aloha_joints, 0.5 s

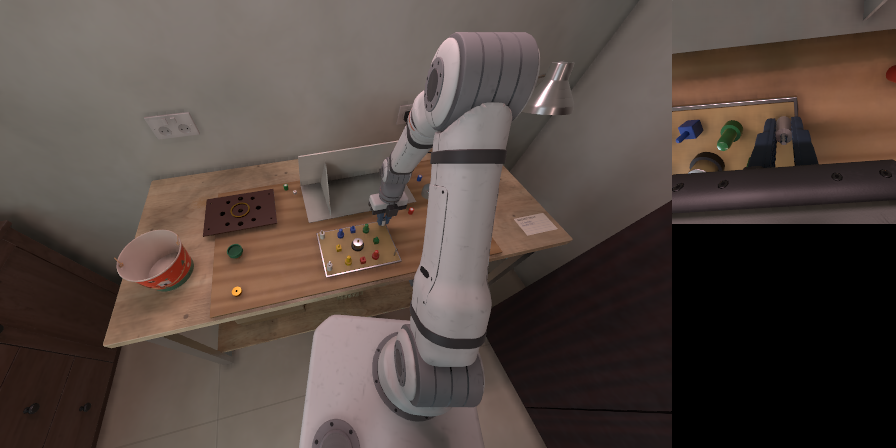R joints -5 33 120 0 27 -13, 510 36 871, 0 0 -100, 31 -95 0, 15. Torso joints 521. Base. Head 5 54. Camera -3 156 1543, 58 5 -81, 8 -100 0
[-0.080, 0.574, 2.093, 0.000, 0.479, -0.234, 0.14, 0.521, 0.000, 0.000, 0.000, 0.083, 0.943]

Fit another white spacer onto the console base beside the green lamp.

[-0.080, 0.604, 2.093, 0.001, 0.447, -0.234, 0.00, 0.521, 0.000, 0.000, 0.000, 0.082, 0.943]
